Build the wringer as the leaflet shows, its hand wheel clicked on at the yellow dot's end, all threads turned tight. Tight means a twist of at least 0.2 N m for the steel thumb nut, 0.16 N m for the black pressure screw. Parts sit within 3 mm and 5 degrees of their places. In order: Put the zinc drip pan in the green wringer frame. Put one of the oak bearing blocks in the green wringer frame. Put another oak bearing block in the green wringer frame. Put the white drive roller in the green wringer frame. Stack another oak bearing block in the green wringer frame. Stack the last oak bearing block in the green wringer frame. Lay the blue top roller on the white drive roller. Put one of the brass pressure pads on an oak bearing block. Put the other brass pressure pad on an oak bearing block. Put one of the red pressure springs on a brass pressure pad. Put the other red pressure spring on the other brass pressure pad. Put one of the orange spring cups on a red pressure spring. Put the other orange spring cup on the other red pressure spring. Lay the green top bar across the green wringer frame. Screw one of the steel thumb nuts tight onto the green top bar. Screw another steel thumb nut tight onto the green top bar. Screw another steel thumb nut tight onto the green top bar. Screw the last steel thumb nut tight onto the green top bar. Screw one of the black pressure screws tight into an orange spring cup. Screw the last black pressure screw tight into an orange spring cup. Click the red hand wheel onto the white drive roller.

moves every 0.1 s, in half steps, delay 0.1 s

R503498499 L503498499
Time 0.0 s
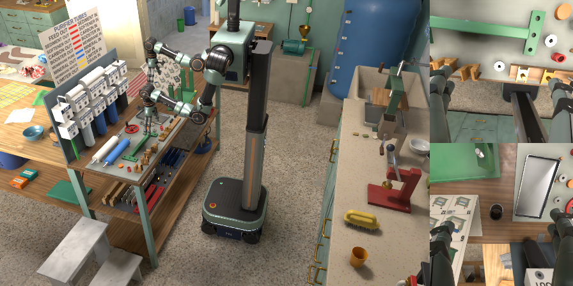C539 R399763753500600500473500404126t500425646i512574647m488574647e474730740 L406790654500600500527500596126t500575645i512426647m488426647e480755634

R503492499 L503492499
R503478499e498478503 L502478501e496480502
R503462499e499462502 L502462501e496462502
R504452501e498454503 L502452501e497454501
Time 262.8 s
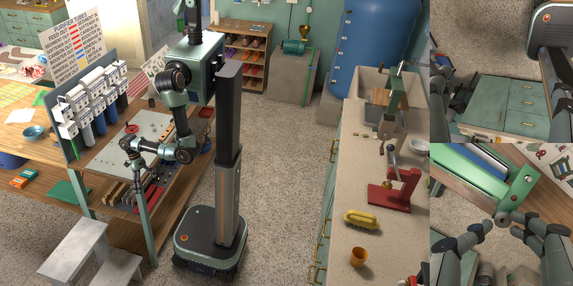C539 R455765809500600500456500590023t500480645i512520646m488519646e498700742 L412806552529592472538516591126t500575645i512426647m488426647e469744539

R504498498500386500500t500504499i500497499m500497499
R503498499500386500500t500503500i500498500m500498500
R503496499500384500500t500508497i500494498m500494498
R501496498500384500500t500500501i500499501m500499501
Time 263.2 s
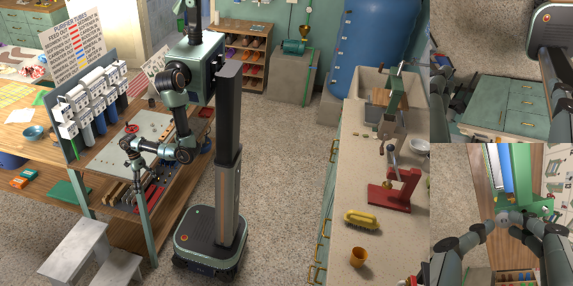C539 R455765809500600500403500526017t500483645i512517646m488517646e498700742 L412806552529592472538516591126t500575645i512426647m488426647e469744539

R501498498500386500500t500505498i500496499m500496499
R501498498500384500500t500496501i500502501m500502501
R501496498502386501500t500497501i500501501
R498496499502388501500
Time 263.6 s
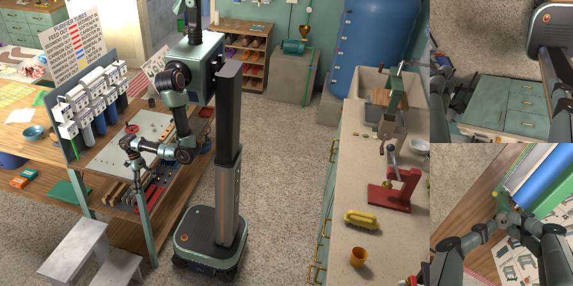C539 R455765810500600500417500444012t500485644i512515646m488514646e497700742 L412806552529592472538516591126t500575645i512426647m488426647e469744539

R499500497500386500500
R499504497500384500500
R499506497501384498500
R499508497503384499500
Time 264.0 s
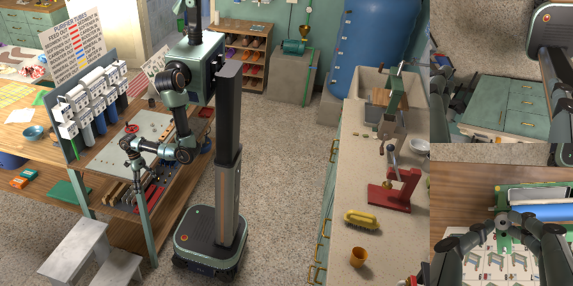C539 R455766810500600500488500401016t500483645i512516647m488516646e496700742 L412806552529592472538516591126t500575645i512426647m488426647e469744539

R501506498500438500500
R504502498500526500500
R506502499500592500500
R506502499500614500500t500501500m500500501
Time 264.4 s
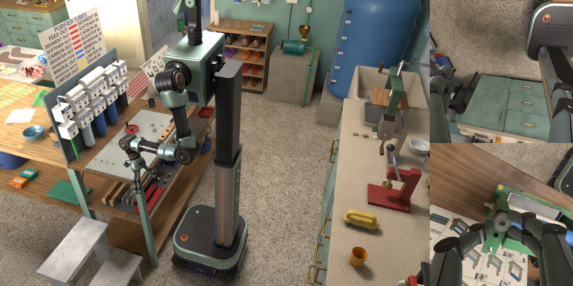C539 R455767810500600500505500400018t500482646i512517647m488517646e495701742 L412806552529592472538516591126t500575645i512426647m488426647e469744539

R504502498500616500500
R504500498500616500500i500499499
R505500496500616500500
R505500496500618500500m500497499
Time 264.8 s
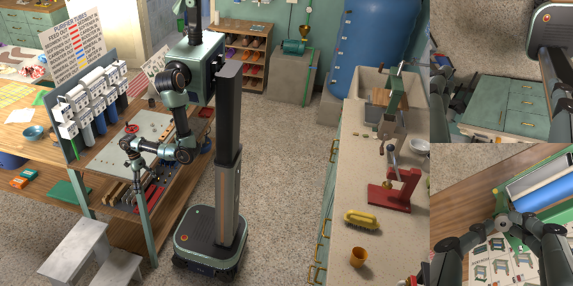C539 R455767810500600500429500430018t500482646i512517647m488518647e495701742 L412806552529592472538516591126t500575645i512426647m488426647e469744539

R504500498500616500500t500502500
R504500498500618500500m500496499
R504500498500618500500
R504500498500618500500m500496499
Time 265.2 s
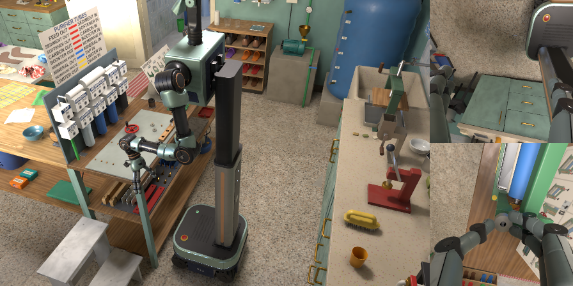C539 R455767809500600500400500507018t500482646i512517646m488518647e497701742 L412806552529592472538516591126t500575645i512426647m488426647e469744539

R502500497500620500500t500502499
R502500497500616500500i500498500m500495499
R504500498500616500500m500495498
R504500498498616499500
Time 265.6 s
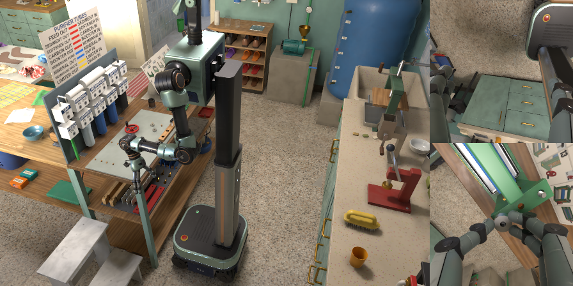C539 R455767809499600500440499580018t500482646i512517646m488518647e497701742 L412806552529592472538516591126t500575645i512426647m488426647e469744539

R504500498498618499500m500495498
R502500497500618500500i500498500
R502500497501616498500
R504500498500616500500t500503499
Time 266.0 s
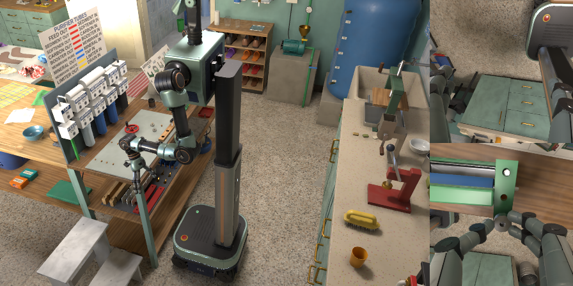C539 R454767809500600500521500598017t500482646i512516647m488517647e497701742 L412806552529592472538516591126t500575645i512426647m488426647e469744539

R504500498500620500500
R502500497500616500500
R502500497498618499500t500504499
R504500498498618499500
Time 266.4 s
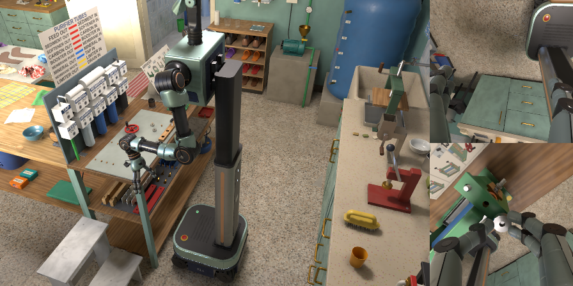C539 R454768809500600500588500548017t500482646i512516647m488516646e496701742 L412806552529592472538516591126t500575645i512426647m488426647e469744539

R504500498500618500500
R504500498500616500500
R504500498500618500500t500505498
R504500498500602500500
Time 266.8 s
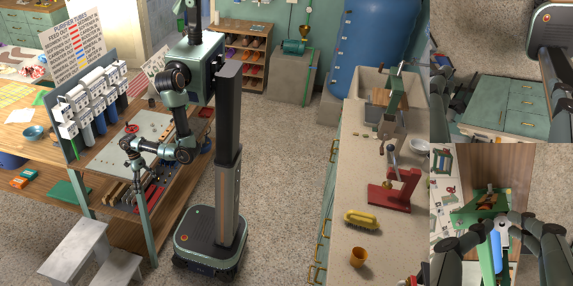C539 R454768810500600500594500466017t500481646i512516647m488516646e495701742 L412806552529592472538516591126t500575645i512426647m488426647e469744539

R502500497500560500500m500495499
R502500497500522500500
Rt500505499i500499500
hold
